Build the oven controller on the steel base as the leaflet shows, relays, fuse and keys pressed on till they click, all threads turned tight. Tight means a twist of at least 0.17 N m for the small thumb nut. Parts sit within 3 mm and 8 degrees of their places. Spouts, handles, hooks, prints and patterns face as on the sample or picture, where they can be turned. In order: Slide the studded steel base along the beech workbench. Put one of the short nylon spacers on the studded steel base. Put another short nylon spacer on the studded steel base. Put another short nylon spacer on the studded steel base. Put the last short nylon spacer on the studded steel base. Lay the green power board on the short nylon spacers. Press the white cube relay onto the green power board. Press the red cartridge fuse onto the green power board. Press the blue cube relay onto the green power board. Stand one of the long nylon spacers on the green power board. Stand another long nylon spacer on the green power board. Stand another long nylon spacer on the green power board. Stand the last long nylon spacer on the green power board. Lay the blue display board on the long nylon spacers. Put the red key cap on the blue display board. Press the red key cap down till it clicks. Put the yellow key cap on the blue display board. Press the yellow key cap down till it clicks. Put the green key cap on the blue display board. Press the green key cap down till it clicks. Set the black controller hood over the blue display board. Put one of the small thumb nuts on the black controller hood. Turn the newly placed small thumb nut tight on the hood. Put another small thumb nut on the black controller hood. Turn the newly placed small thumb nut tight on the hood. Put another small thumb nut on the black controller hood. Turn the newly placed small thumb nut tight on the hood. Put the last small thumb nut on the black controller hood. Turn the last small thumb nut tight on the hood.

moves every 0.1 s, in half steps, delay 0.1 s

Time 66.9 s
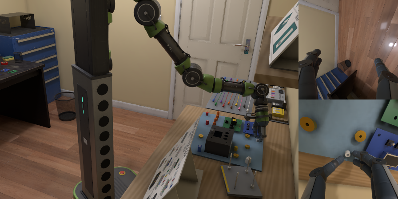C524 R648683554511599505500494600020t500481646i512518647m488518647e558609578 L394698778518574565475567430126t500575645i512426647m488426647e428630679

hold
R497504500t500499500
Rt500505500i500495500m500496500
Ri500494500m500495500
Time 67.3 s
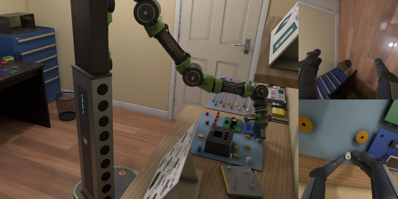C524 R648684554511599505500495600018t500482646i512518647m488517647e558609578 L394698778518574565475567430126t500575645i512426647m488426647e428630679

Rt500505500i500494500m500495500
Rt500506500i500494500m500495500
Rt500506500i500494500m500495500
Rt500507499i500494499m500495500
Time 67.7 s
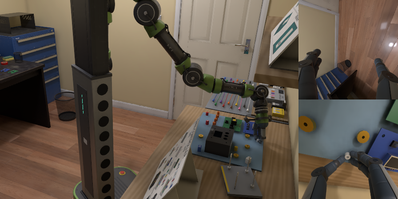C524 R648684553511599505500495600009t500485647i512511647m488511647e558609578 L394698778518574565475567431126t500575645i512426647m488426647e428630679

Rt500503499i500499499m500495500
Rm500495500
Rt500506498i500495499m500499499
Rt500509497i500493498m500498498
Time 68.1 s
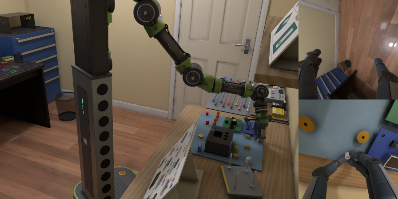C524 R648684553511599505500495600006t500485646i512510647m488506647e558609578 L394698778518574565475567430126t500575645i512426647m488426647e428630679

hold
hold
hold
R498490501
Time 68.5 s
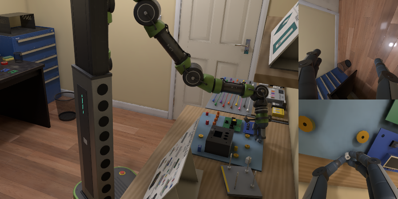C524 R648684553511599505500495600004t500487646i512509647m488505645e558609578 L394698778518574565475567430126t500575645i512426647m488426647e428630679

R496474498
R489450488500504500500
R481432472500510500500
R464434447500518500500
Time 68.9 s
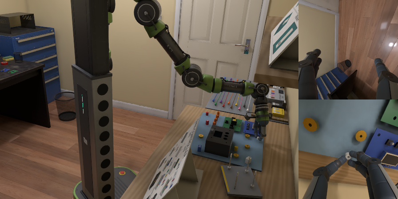C524 R647678552511599505502495600003t500488646i512511648m488505645e556611578 L394698778518574565475567430126t500575645i512426647m488426647e428630679

R451444423500526500500
R440460404500530500500
R435468395500534500500
R433472391500536500500
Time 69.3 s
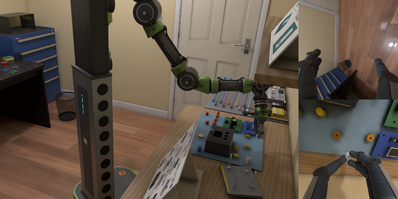C524 R638669537512599503519495598003t500488646i512511648m488505645e550614573 L394698778518574565475567431126t500575645i512426647m488426647e428630679

R432474389500536500500
R432472389500536500500
R431472391501536502500
R431472391500536503500
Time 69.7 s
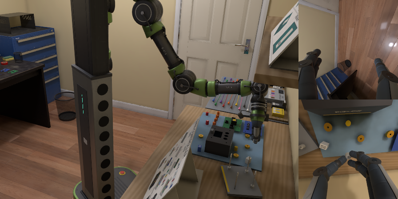C524 R626665518513599501540494592003t500488646i512511648m488505645e546615566 L394698778518574565475567431126t500575645i512426647m488426647e428630679

R431472391498536501500t500504498i500491496
R432472389498536501500
R431472391500536500500
R432472389500536500500
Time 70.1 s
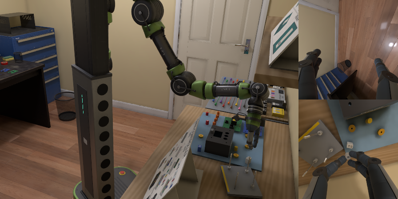C524 R615660499512599498558494581003t500488646i512510647m488505645e545614558 L394698778518574565475567431126t500575645i512426647m488426647e428630679

R431474391500536500500
R431472391498536501500
R431472391498536501500
R431474391500536500500
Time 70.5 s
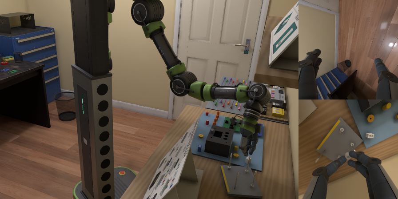C524 R603656479511599496575495566003t500487645i512510647m488505645e544610548 L394698778518574565475567431126t500575645i512426647m488426647e428630679

R435480395500534500500
R445498413500528500500
R457522436498520501500
R475536463498512501500
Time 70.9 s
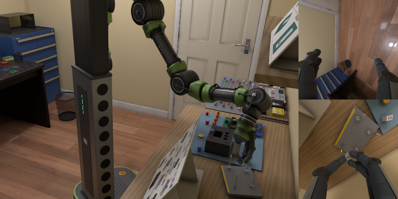C524 R593655463510599494585494552003t500487645i512510647m488505645e543605538 L394697778518574565475567431126t500575645i512426647m488426647e428630679

R487536482
R496524495499502498500
hold
hold
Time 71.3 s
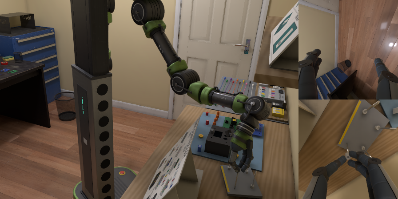C524 R592660461510599493586495550003t500487645i512510647m488505645e543604537 L394698778518574565475567431126t500575645i512426647m488426647e428630679

hold
R498504504
R498510504
R498518504
R500526503
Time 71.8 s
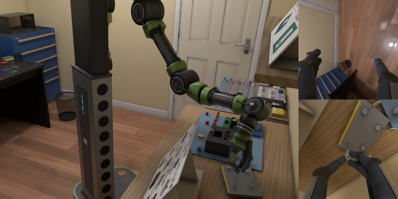C524 R592662461510599493586495550003t500487645i512510647m488505645e543604537 L394698778518574565475567431126t500575645i512426647m488426647e428630679

R498546501
R498566501
R497580500
R498580501
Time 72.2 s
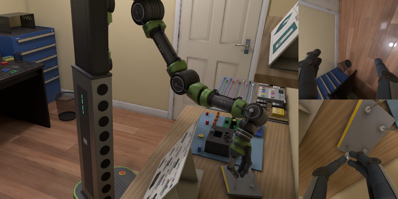C524 R592670461510599493586495550003t500487645i512510647m488505645e544603537 L394698778518574565475567431126t500575645i512426647m488426647e428630679

R498564501
R498544501t500504499i500493497
Rt500501500i500498499
R497506500t500499500i500501500m500501500
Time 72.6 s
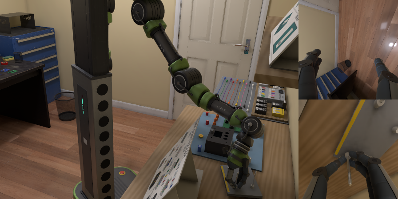C524 R592681461510599493586495550003t500487646i512510647m488505645e545601535 L394697778518574565475567431126t500575645i512426647m488426647e428630679

Rt500498500i500502500m500503500
Rt500497500i500503500m500504500
Rt500496499i500504499m500505500
Ri500505500m500507501
